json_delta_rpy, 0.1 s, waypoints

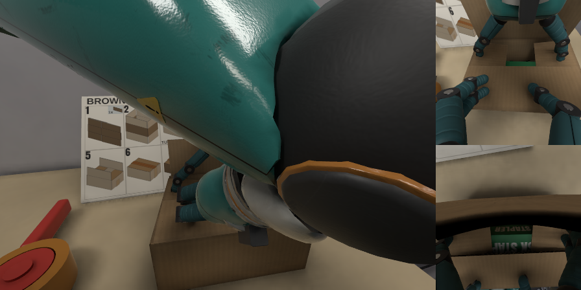R 503 -11 97, 1 0 -100, 16 -99 0, 126, tips 0 -95 131, 12 92 135, -12 92 135. L 412 -5 124, 68 18 -71, 16 -98 -10, 66, tips 0 42 146, 12 -41 147, -12 -41 146. Base. Head 0 20. Camera 200 0 301, 94 0 -34, 0 -100 0

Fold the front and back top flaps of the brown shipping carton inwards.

{"right": {"position": {"x": 0.0, "y": 0.0, "z": 30.0}, "rotation": {"roll": -0.3, "pitch": 0.2, "yaw": -0.3}, "thumb": {"thumb_x": 0.0, "thumb_y": 20.8, "thumb_z": 12.0}, "index": {"index_x": 0.0, "index_y": -17.5, "index_z": 9.0}, "middle": {"middle_x": 0.0, "middle_y": -16.4, "middle_z": 8.2}}, "left": {"position": {"x": -2.0, "y": 0.3, "z": -5.3}, "rotation": {"roll": 0.8, "pitch": 1.4, "yaw": -0.4}, "thumb": {"thumb_x": 0.0, "thumb_y": 1.1, "thumb_z": 0.4}, "index": {"index_x": 0.0, "index_y": 0.7, "index_z": 0.1}, "middle": {"middle_x": 0.0, "middle_y": -0.2, "middle_z": 0.0}}, "base": {"forward": 0.0, "left": 0.1, "turn_left": 0.0}, "head": {"pan": 0.2, "tilt": -0.3}}
